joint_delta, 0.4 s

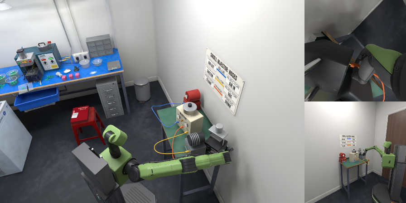R joints -46 131 61 68 -106, 567 -429 844, 39 85 -35, -9 -35 -93, 1, tips 16 35 106, 18 57 108, 7 45 63, -10 43 56. Torso joints 427. Base. Camera -308 -736 2131, 54 54 -65, 66 -75 -7

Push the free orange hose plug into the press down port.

R482519472521536499t507525483i506476481m500500501r500500500 B500500500
